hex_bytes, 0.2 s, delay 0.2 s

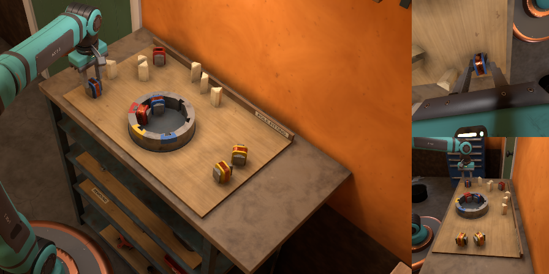R -296 1118 1186, 0 100 0, -65 0 -76, 44. Camera 1197, 4 76 65, 100 -5 0

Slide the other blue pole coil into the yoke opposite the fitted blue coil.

8027FD8017FE8017FCF76
